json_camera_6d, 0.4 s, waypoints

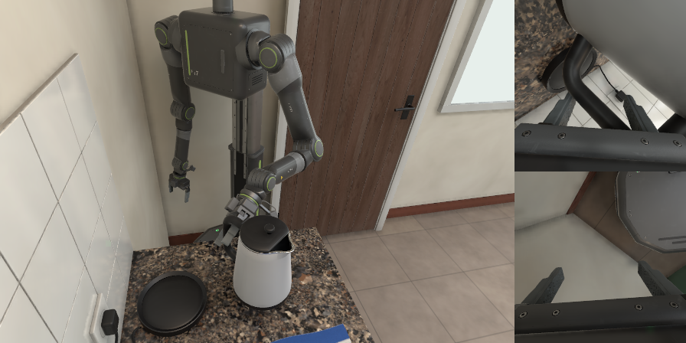R -431 129 1704, -17 83 53, 80 43 -41, 110. L -92 186 835, -51 76 -40, 36 -24 -90, 70. Camera 1688, 4 -82 -57
{"right": {"position": [-0.431, 0.129, 1.704], "rotation": [0.569, -0.357, 0.741, 0.805, 0.428, -0.411], "gripper": 0.110}, "left": {"position": [-0.092, 0.186, 0.835], "rotation": [0.785, 0.601, 0.152, 0.357, -0.236, -0.904], "gripper": 0.070}}

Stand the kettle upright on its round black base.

{"right": {"position": [-0.431, 0.129, 1.704], "rotation": [0.569, -0.356, 0.742, 0.804, 0.429, -0.411], "gripper": 0.110}, "left": {"position": [-0.238, 0.178, 0.839], "rotation": [0.659, 0.741, -0.125, 0.081, -0.236, -0.968], "gripper": 0.067}}
